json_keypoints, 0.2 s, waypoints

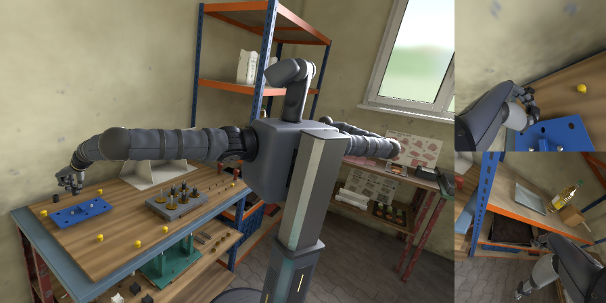R 391 -431 229, 0 0 -100, 100 5 0, 96, tips 15 -12 123, 21 106 124, 4 106 125, -13 107 122, -28 104 102. L 424 715 95, 0 0 -100, -71 -70 -1, 14, tips 15 -31 124, 24 -59 125, 6 -61 125, -10 -40 59, -21 -40 53. Base. Camera -585 569 632, 84 -44 -33, -42 -90 12
{"right": {"points": [390.2, -430.7, 349.5, 332.7, -433.2, 229.2, 448.6, -427.9, 229.7], "thumb": [15.0, -12.0, 123.1], "index": [21.1, 105.6, 124.2], "middle": [4.0, 106.3, 125.3], "ring": [-12.5, 106.7, 121.6], "little": [-28.1, 104.4, 102.2]}, "left": {"points": [423.8, 714.9, 214.8, 412.4, 703.7, 94.7, 436.3, 727.3, 94.9], "thumb": [15.5, -31.3, 124.3], "index": [23.7, -59.1, 125.0], "middle": [6.3, -60.6, 125.3], "ring": [-9.6, -39.9, 58.6], "little": [-21.3, -39.8, 53.3]}, "base": [0.0, 0.0, 0.000]}

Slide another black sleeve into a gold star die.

{"right": {"points": [390.3, -430.6, 349.5, 332.8, -433.1, 229.3, 448.7, -427.8, 229.7]}, "left": {"points": [424.0, 681.4, 226.7, 416.0, 675.1, 106.7, 432.4, 686.7, 106.7], "thumb": [16.5, -47.3, 119.3], "index": [22.7, -52.1, 123.0], "middle": [5.3, -51.6, 121.3], "ring": [-9.6, -40.7, 57.0], "little": [-21.3, -40.8, 51.4]}}
